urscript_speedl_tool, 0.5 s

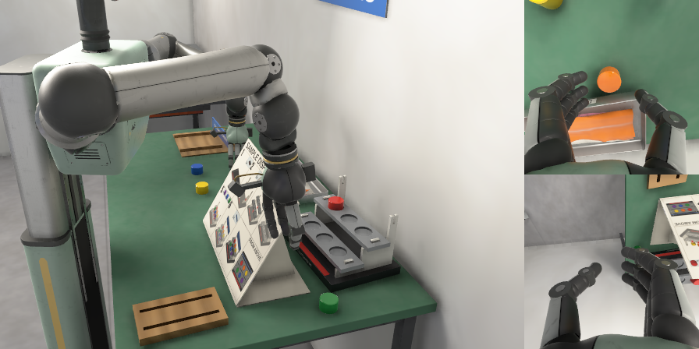R 54 485 773, 13 99 4, -28 0 96, 29, tips 0 -24 145, 23 23 147, 0 22 147, -23 22 147. L -83 726 1643, 1 100 0, -3 0 100, 71, tips 0 45 145, 23 -43 146, 0 -43 146, -23 -44 146. Base. Camera 1617, 0 43 90, 100 -1 0

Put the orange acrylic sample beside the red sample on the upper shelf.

speedl(in_tool([0.000, 0.000, 0.000, 0.00, 0.00, 0.00]), a=5) # right
rq_move(197) # right
set_thumb([0.000, 0.000, 0.000]) # right
set_index([0.000, 0.000, 0.000]) # right
set_middle([0.000, 0.000, 0.000]) # right
set_ring([0.000, 0.000, 0.000]) # right
speedl(in_tool([0.002, -0.004, 0.030, 0.00, 0.00, 0.00]), a=5) # left
rq_move(111) # left
set_thumb([0.000, 0.000, 0.000]) # left
set_index([0.000, 0.000, 0.000]) # left
set_middle([0.000, 0.000, 0.000]) # left
set_ring([0.000, 0.000, 0.000]) # left
set_base([0.000, 0.000, 0.000])
